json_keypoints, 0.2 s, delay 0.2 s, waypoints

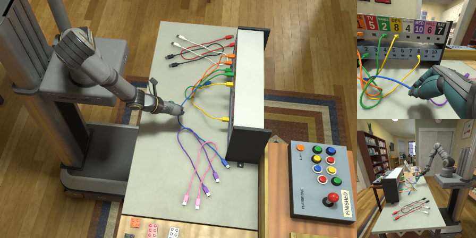R 413 -65 87, 27 58 -77, 90 -43 0, 0, tips 13 33 105, 14 43 105, 6 37 56. Base. Camera 491 -824 1262, -6 51 -86, 99 12 0
{"arm": {"points": [379.8, -134.9, 178.9, 403.6, -61.1, 86.7, 421.7, -69.6, 86.7], "thumb": [12.7, 33.1, 105.4], "index": [14.1, 42.6, 105.4], "middle": [5.5, 36.7, 55.8]}, "base": [0.0, 0.0, 0.000]}

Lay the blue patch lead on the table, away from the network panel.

{"arm": {"points": [379.5, -136.8, 184.3, 403.3, -63.1, 92.2, 421.4, -71.7, 92.1], "thumb": [12.9, 41.5, 102.8], "index": [15.4, 34.8, 102.7], "middle": [5.5, 36.6, 56.4]}, "base": [0.1, 0.0, 0.000]}
